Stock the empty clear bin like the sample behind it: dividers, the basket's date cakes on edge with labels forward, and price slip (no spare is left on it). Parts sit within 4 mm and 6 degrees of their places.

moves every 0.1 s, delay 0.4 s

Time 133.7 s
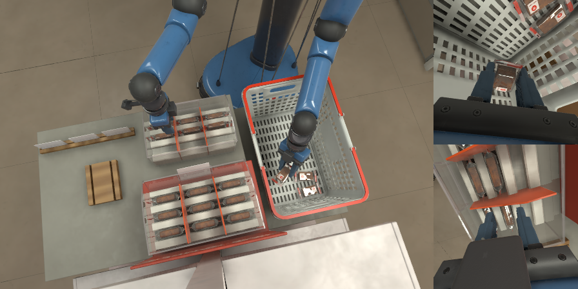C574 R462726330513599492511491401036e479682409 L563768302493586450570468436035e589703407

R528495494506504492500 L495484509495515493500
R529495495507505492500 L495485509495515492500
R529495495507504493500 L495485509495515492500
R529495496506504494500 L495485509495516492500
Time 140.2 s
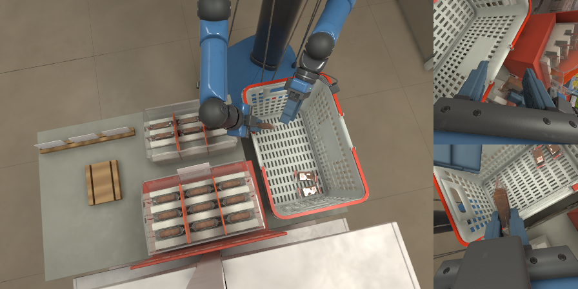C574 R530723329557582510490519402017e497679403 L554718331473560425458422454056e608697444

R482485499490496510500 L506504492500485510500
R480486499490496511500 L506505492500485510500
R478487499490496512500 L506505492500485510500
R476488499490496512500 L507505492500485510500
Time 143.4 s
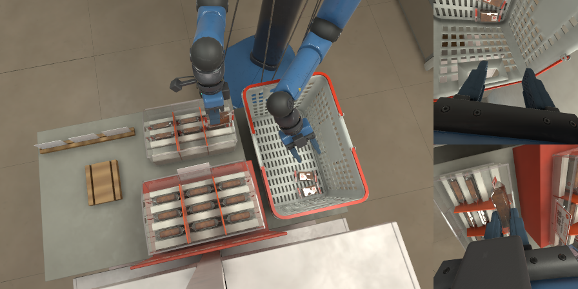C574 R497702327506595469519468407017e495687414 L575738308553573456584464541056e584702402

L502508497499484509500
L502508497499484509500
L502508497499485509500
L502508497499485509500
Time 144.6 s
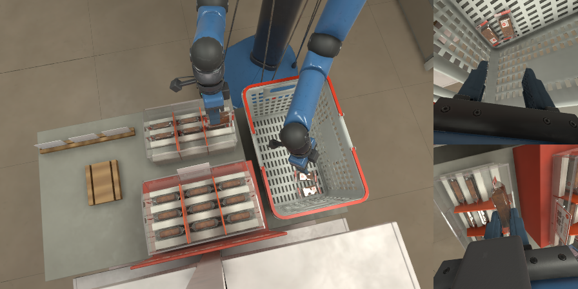C574 R497702327506595469519468407017e495687414 L578748304542590487543493590056e581698387

L502510497500485508500
L502511498500486507500
L503515499500490506500
L504520500500495503500
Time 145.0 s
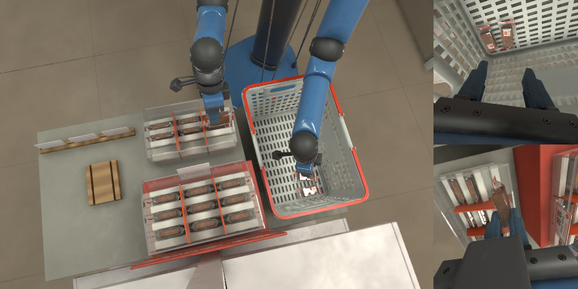C574 R497702327506595469519468407017e495687414 L579753303530595495517499598056e583697382

L503515500
hold
hold
hold
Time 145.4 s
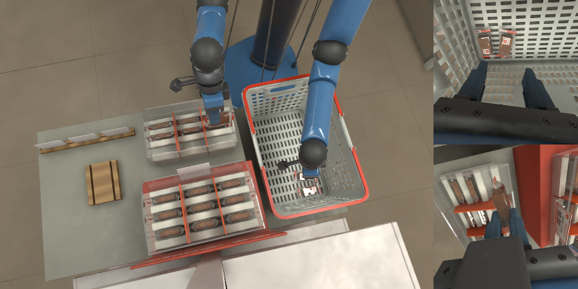C574 R497702327506595469519468407017e495687414 L580759302521598500499500600056e584696380

hold
hold
hold
R500504500e500505500 L501504500e501505501
R500512500e500512500 L501512501e501513501
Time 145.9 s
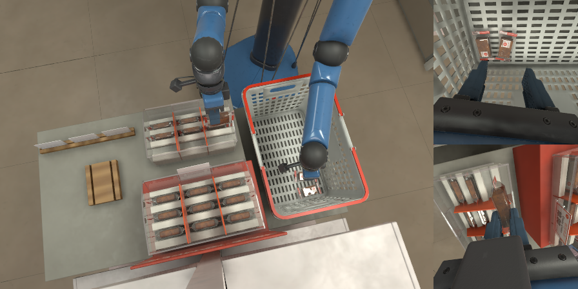C574 R497702327506595469519468407017e495687414 L580762302521598500499500600056e584696379

R500520501e500519501 L500520501e500519500
R500524500e500522502 L499524500e500520499
R500524500e500522502 L500524499e500520499
R500521500e500521501 L500521500e500520500
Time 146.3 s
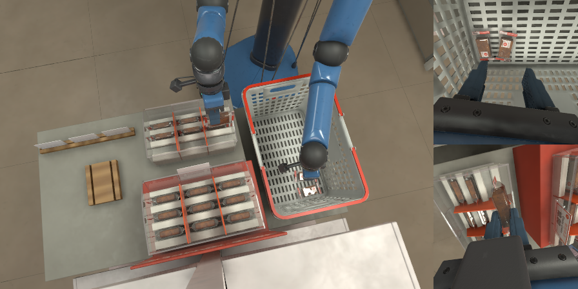C574 R497703327506595468519468407017e495690414 L581763302521598500499500600056e584699380

R500517500e500519499 L500517500e500520501
R500511500e500517497 L500511500e501519501
L500504500
hold
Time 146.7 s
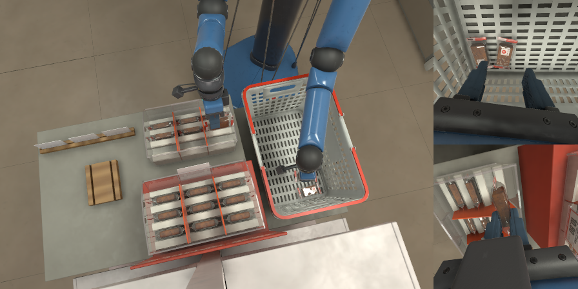C574 R497714327506595469519468407017e495699414 L581774302521598500499500600056e584707379

hold
hold
hold
hold
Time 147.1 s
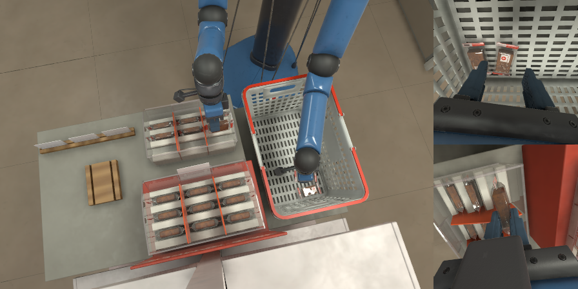C574 R497718327506595469519468407017e495704414 L580778302521598500499500600056e584713380

hold
hold
hold
hold
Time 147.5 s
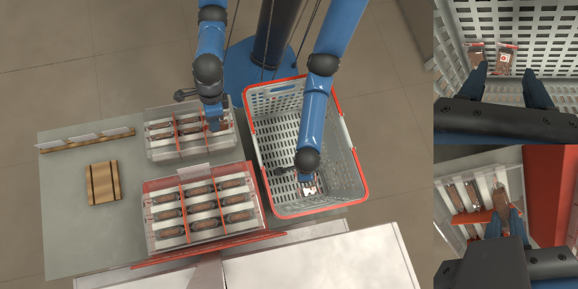C574 R497718327506595469519468407017e495704414 L580778302521598500499500600056e584712379

hold
R501511499505499501500 L503512500
R501524498510499502500 L505524500500500501500
R501531497514500503500 L506528499
R501534496515500503500 L506528499
R501532497511500502500 L505524500
R500526499506500501500 L504519500
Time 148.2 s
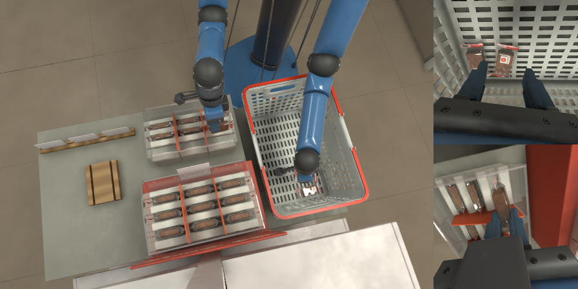C574 R497723326505597476520475405017e496702412 L582783302521598500499500600056e585712379

R500520500503500501500 L503514500499501500500
R500515501 L502511501
R500511501 L501506501
R500509501
